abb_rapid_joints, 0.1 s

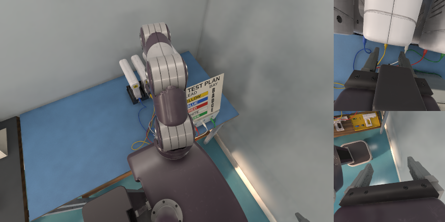R joints 15 -17 4 146 37 38 51, 304 -166 452, 32 29 -90, 95 -11 30, 94. L joints 75 42 43 88 22 -14 -7, 147 586 117, -1 34 -94, 100 0 -1, 55. Torso joints 856. Base. Head 63 63. Camera -26 58 932, 20 40 -89, 89 -45 0
T_ROB_R: MoveAbsJ [14.7,-17.0,4.5,145.8,36.7,37.7,51.1], vmax, fine, tool0;
T_ROB_R: g_MoveTo 94.0;
T_ROB_L: MoveAbsJ [75.3,42.5,43.3,88.0,21.7,-13.7,-7.4], vmax, fine, tool0;
T_ROB_L: g_MoveTo 55.1;
Set_torso [856.2];
Set_base [0.0,0.0,0.0];
Set_head [63.0,62.9];

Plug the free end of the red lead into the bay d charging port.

T_ROB_R: MoveAbsJ [14.5,-16.6,4.5,145.5,36.7,37.5,51.2], vmax, fine, tool0;
T_ROB_L: MoveAbsJ [75.0,42.8,43.1,87.9,22.2,-13.8,-7.7], vmax, fine, tool0;
Set_base [-51.6,0.0,0.1];
